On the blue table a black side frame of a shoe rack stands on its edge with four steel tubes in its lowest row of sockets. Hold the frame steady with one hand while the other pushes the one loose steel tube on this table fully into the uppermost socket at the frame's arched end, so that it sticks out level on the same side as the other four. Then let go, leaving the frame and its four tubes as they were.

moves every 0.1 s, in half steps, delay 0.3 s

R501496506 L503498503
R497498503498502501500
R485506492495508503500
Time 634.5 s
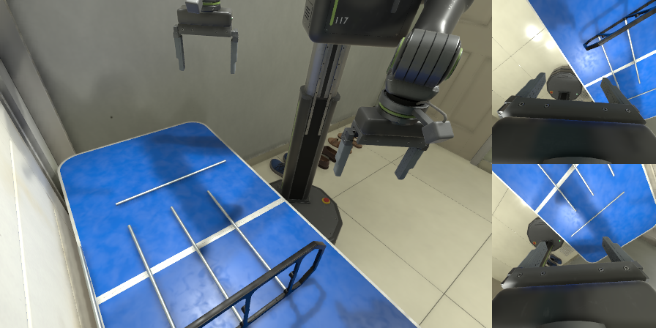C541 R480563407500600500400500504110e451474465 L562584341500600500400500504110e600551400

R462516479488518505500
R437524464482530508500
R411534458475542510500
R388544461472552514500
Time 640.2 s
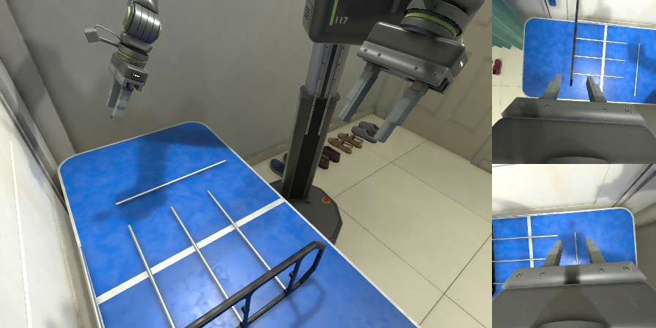C541 R421588398459587472443500582046e442504478 L542550328461588474444500583050e600539394

R503522505e500538502 L503526505e499524498
R503530505e499548504 L503532503e499530498
R503538505e498566508 L501540502e500536498
R503546505e499584514 L501548502e500540500
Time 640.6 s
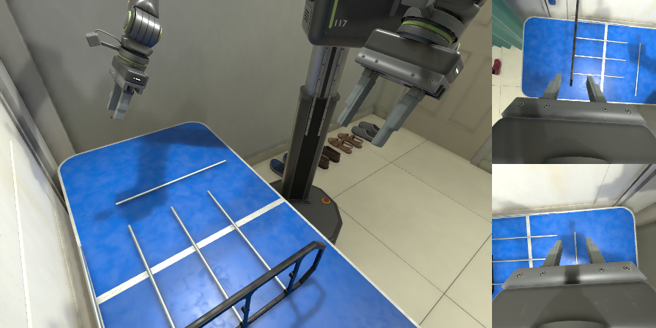C541 R421591399459587472443500582046e442506479 L542553328461588474444500583050e600542394

R501544506e500578510 L503548503e500542500
R501536504e499560504 L503540503e500536498
R503532505e500552502 L503536503e499534498
R503532505e500548502 L503534503e499532498
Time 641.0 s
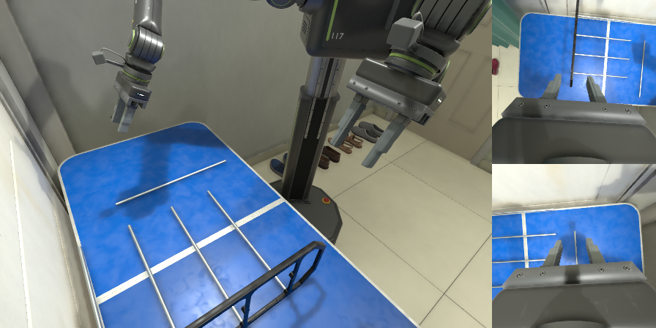C541 R421603399459587472443500582046e442521480 L542565328461588474444500583050e600553394

R501534504e500552502 L503536503e499534498
R501534504e500550502 L503536503e499534498
R503536505e500554502 L503538503e500536498
R503534505e500550502 L503536503e499534498
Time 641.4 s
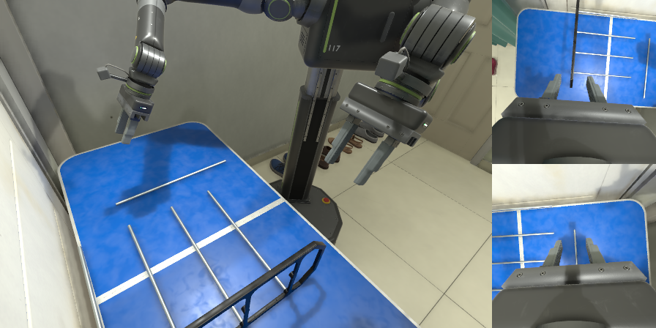C541 R421610399459587472443500582046e442528480 L542572328461588474444500583050e600559394

R503536505e499556504 L503538503e498536500
R501536504e499556504 L503536503e498534500
R501534504e500550502 L501536504e499534498
R501536504e500552502 L501538504e499536498
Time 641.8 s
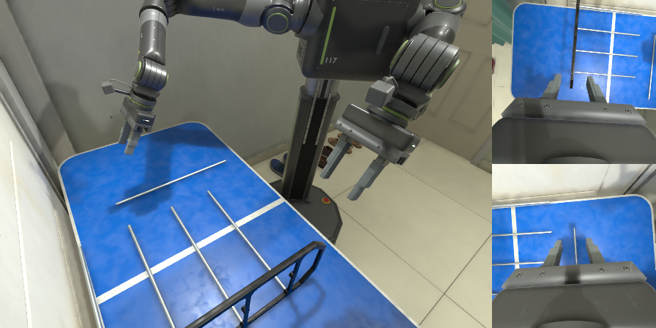C541 R421619399459587472443500582046e442536480 L542581328461588474444500583050e600568394

R503534505e500550500 L503538503e499536498
R503534505e500554502 L503538503e500536498
R503534505e500552502 L503536503e500534498
R501534504e500552502 L501536502e499534498
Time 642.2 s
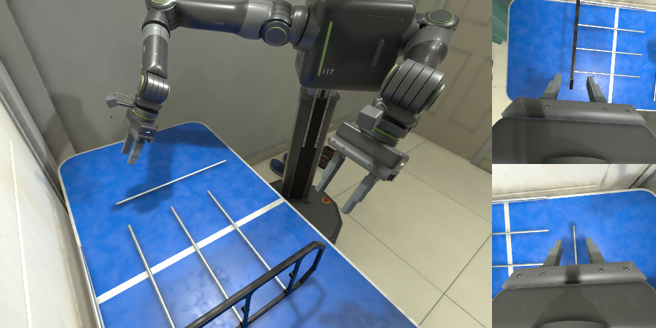C541 R421628399459587472443500582046e442545480 L542590328461588474444500583050e600577394

R501534504e500552502 L501536502e499534498
R501534504e500550502 L503536503e500534498
R503534505e500552502 L503538503e500536498
R503532503e500548502 L503534503e500534498
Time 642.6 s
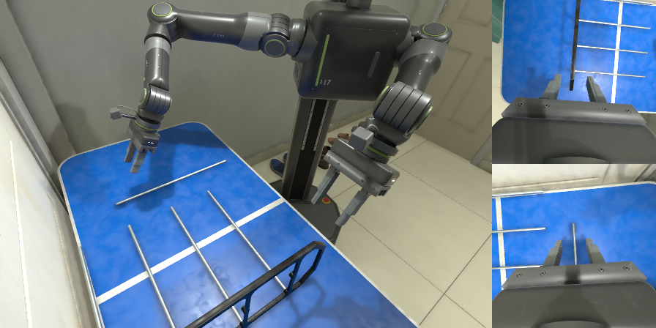C541 R421637399459587472443500582046e442556480 L542599328461588474444500583050e600588394

R501534502e500552502 L501536502e499534498
R501536504e500554502 L501538502e499536498
R501534504e500548502 L501536502e500536498
R503526505e501528496 L503528503e499532496
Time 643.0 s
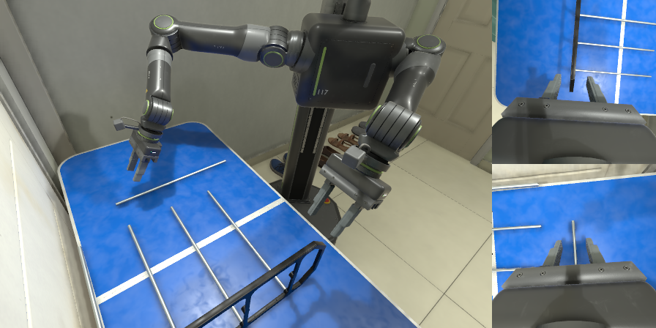C541 R421645399459587472443500582046e442562480 L542606328461588474444500583050e600594394

R503518505e500514492 L503520503e499522496
R503508505e500514498 L503510503e499512496
Re500516502
L501498502
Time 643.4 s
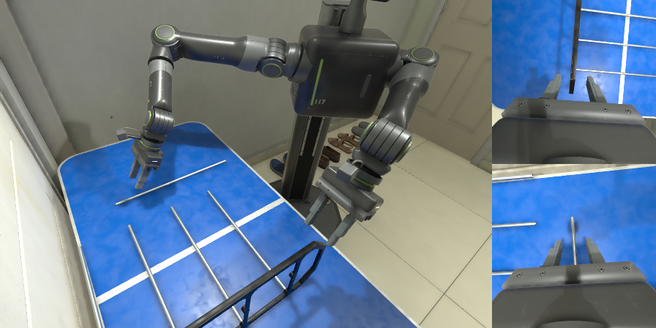C541 R421652399459587471443500582046e442569479 L542614328461588474444500583050e600602394

hold
hold
hold
R501506504 L497514497
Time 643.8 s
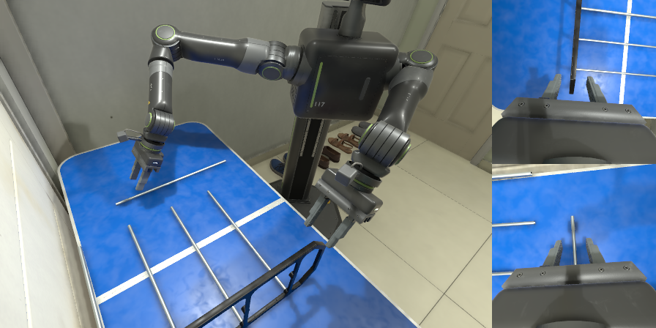C541 R421653399459587472443500582046e442569478 L542615328461588474444500583050e600604394

R501518504500502500500 L488530491
R501532504 L479546485
R503540503498500500488 L476554482500500502488
R504538501 L479552485
R503528503500500502476 L484542490498500500476
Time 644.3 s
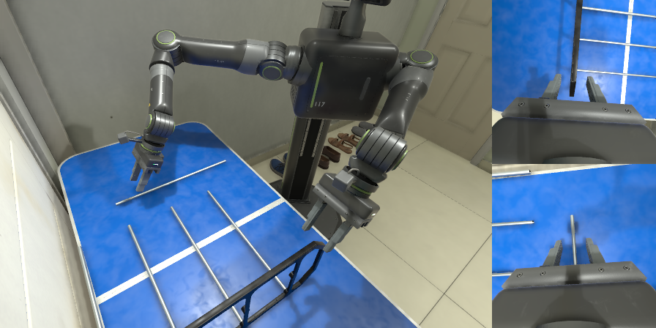C541 R421655399459587472443500582046e442575481 L541618327461588474444500583050e600604394

R503518503 L489528493
R501510502 L495516497
R500504502
hold
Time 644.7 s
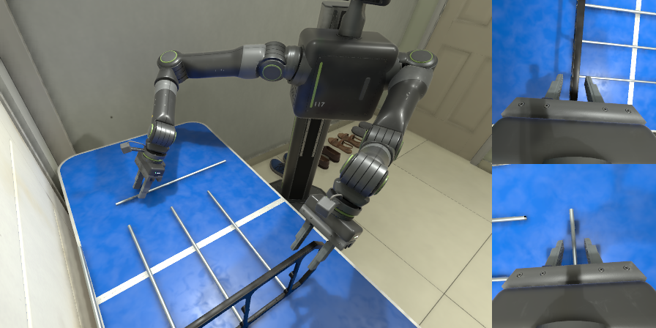C541 R421664399459587471443500582033e443592484 L535630323461588474444500583036e598602394

hold
R503496503500500500478 L503500505500500502474
hold
L503498503500500500500
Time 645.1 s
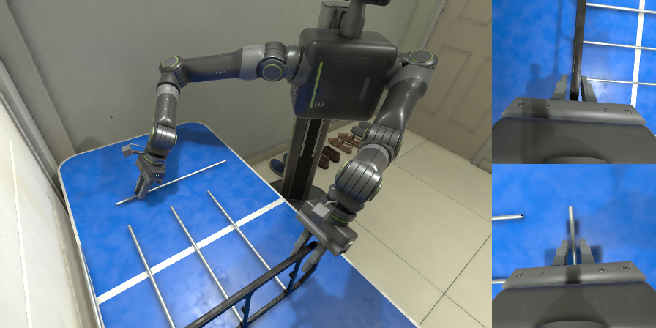C541 R421666399459586471443500582022e444595484 L534632322461588473444501583026e598601394

hold
hold
hold
hold
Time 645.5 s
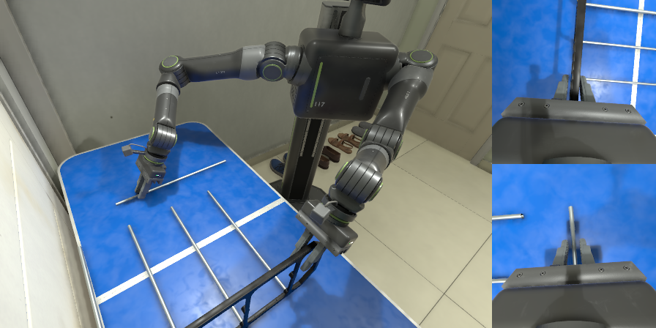C541 R421665399459587472443500582014e444595484 L534632322461588473444500583012e598602394

hold
hold
hold
R500498500
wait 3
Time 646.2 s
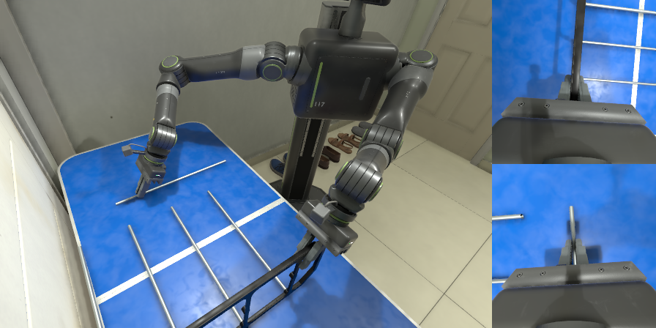C541 R421665399459587472443500582007e444595484 L534632322461588473444500583012e598602394

R504488501
R509476498
R525460491500490500500
R541450483500480500500
R556448472500472500500
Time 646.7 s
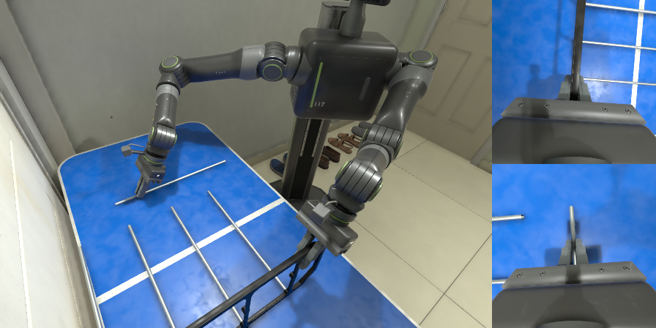C541 R421665398459586471443500582007e444594484 L534632322461588473444500583012e598602394

R567450469500466500500
R572454466500462500500
R572458464500462500500
R575460462500462498500
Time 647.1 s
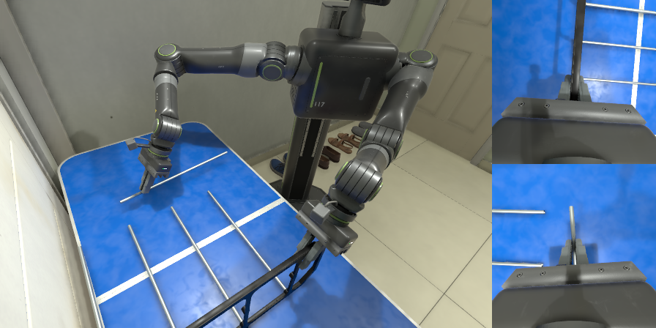C541 R429656394463586466433500574007e442583481 L534632322461588473444500583012e598602394

R577462463500462498500
R577466463498462500500
R577468463498462500500
R577468463500462500500
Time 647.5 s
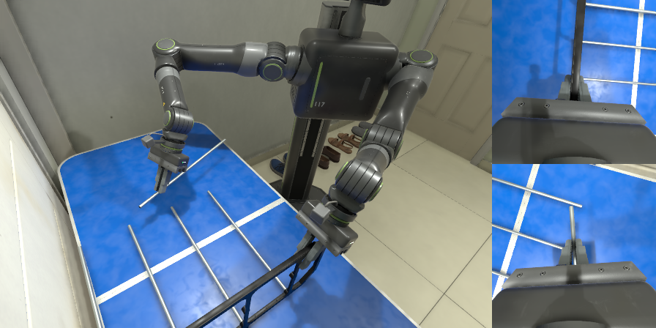C541 R445647385474587458414500552007e442580477 L534632322461588473444500583012e598602394

R579468461500462500500
R582470460500462500500
R580472459500462500500
R580472459500462500500
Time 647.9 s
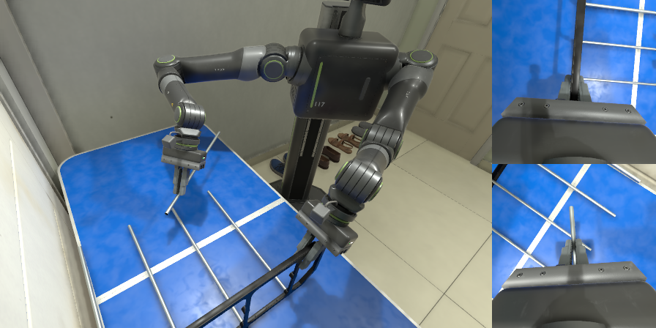C541 R462640377487587452403500525007e443593472 L534632322461588473444500583012e598602394

R580472457500462500500
R582472458498464500500
R582474456498464500500
R582474456500462500500
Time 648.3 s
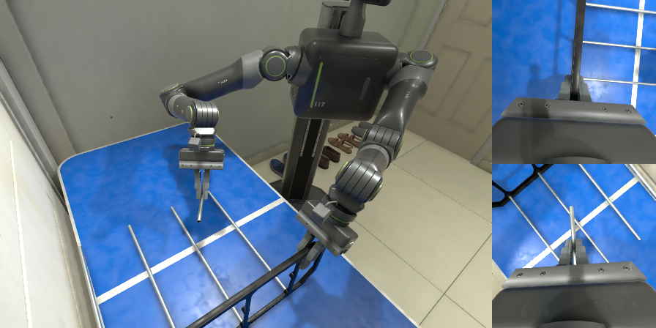C541 R479634367502587450400500496007e449611457 L534632322461588473444500583012e598602394

R583476454500462500500
R580478455501462502500
R576478456501464502500
R563482461501476502500
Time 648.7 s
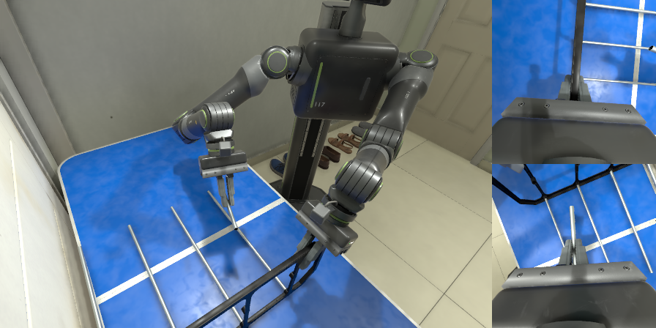C541 R500627356518586453406500465008e467626431 L534632322461588473444500583012e598602394

R547488466500488502500
R530492476500496500500
R517496488
R507496496
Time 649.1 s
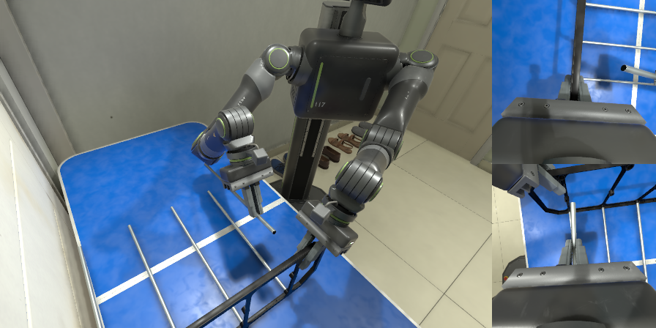C541 R513624347527587458416500446007e480629418 L534632322461588473444500583012e598602394

hold
hold
hold
R501500502
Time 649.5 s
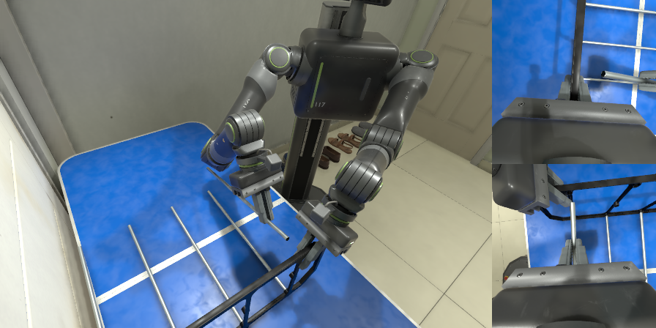C541 R518623343528587458417500445007e486629413 L534632322461588473444500583012e598602394

hold
Re505496505 Le500482498
Re506492510 L503500505e500476500
Re507490514 L503500505e500472500
Re509490514 Le500470500
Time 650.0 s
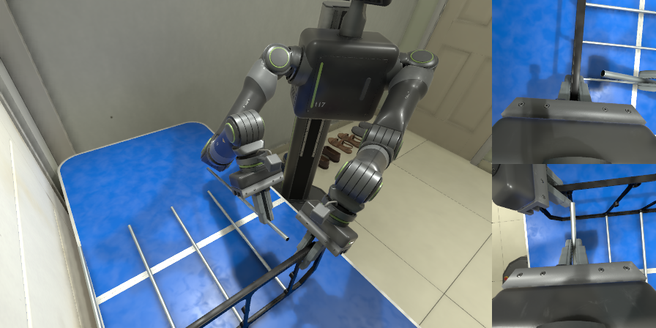C541 R518624343528587458416500445007e486629413 L534632322461588473444500583012e598601394

Re510488517 Le502468500
Re510486517 Le500464500
Re510484517 Le500462500
Re510482517 Le500460498
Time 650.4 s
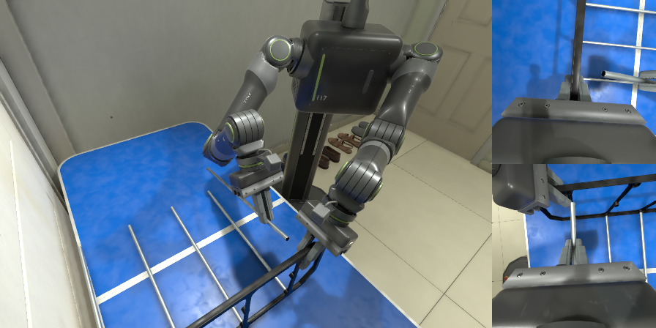C541 R518623343527587458416500445007e487627416 L534632322461588473444501583012e598598395

Re510482517 Le500458498
Re511482515 Le500458498
Re511482513 L503498505e501460496
Re508484510 Le501462496
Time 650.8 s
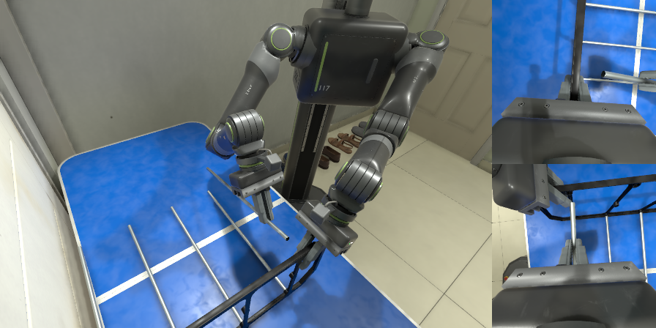C541 R518623343528587458417500445007e489623420 L534632322461588473444501583012e598592396

Re506488508 Le499468494
R502496500
Re504494501 Le499478494
hold
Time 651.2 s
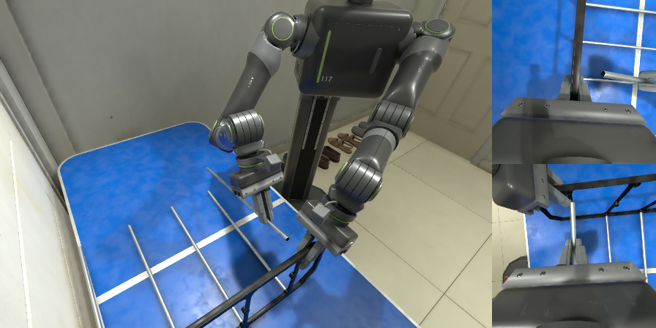C541 R518624343528587458417500445007e491619424 L534632322461588473444501583012e598584397

hold
hold
R501496502
hold
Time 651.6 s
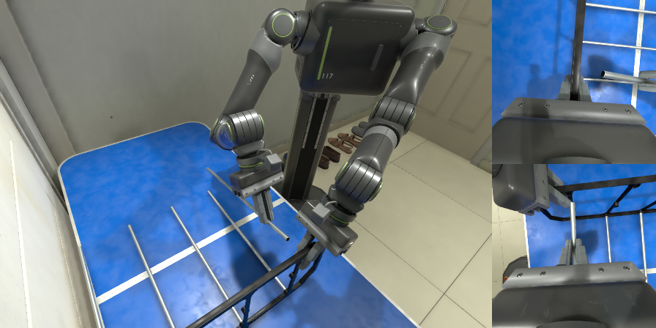C541 R518623343528587458416500445007e492618425 L534632322461588473444501583012e598583397

hold
R501498502502498500500
R501498502508498502500
R503498503514496501500
R503498503520496503500
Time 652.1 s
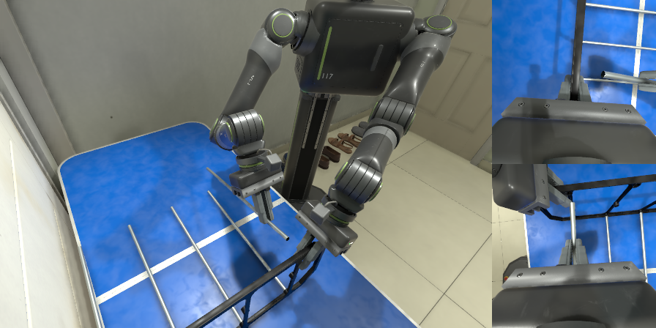C541 R518623343528587458417500445007e492618425 L534632322461588473444501583012e598583397

R503498503524494504500
R503498503524494502500
R503498503520496501500
R501498502516496502500
